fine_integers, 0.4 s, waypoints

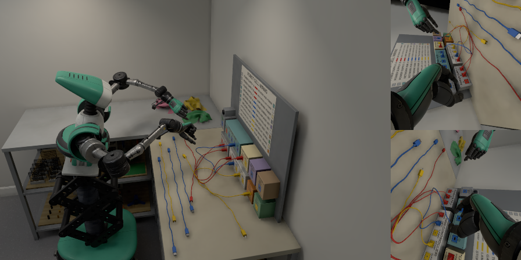R 605 -195 209, 66 -18 -73, 26 97 0, 18, tips 15 24 124, 15 70 126, 6 44 74, -10 40 66, -21 39 59. L 615 135 186, 69 10 -72, -14 99 0, 17, tips 15 -25 125, 15 -70 125, 6 -43 74, -10 -40 66, -22 -39 59. Base. Camera 327 -1653 1091, 17 86 -48, 98 -20 -1
60494,-19524,20947,3128,23737,-1267,1773,1502,2387,12382,1488,6956,12565,630,4363,7449,-957,4006,6565,-2142,3920,5908,61540,13522,18621,-1672,23649,662,1678,1522,-2465,12468,1501,-6982,12522,632,-4305,7391,-979,-4025,6566,-2167,-3935,5933,0,0,0

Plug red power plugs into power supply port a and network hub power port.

58774,-26488,20799,8409,22531,-3433,1784,1496,2392,12383,1476,6980,12485,620,4349,7408,-967,4017,6486,-2124,3922,5916,61493,15902,16791,-4949,23201,1972,1647,1535,-2467,12472,1503,-7015,12490,639,-4340,7348,-984,-4021,6552,-2121,-3940,5864,-1,4,0
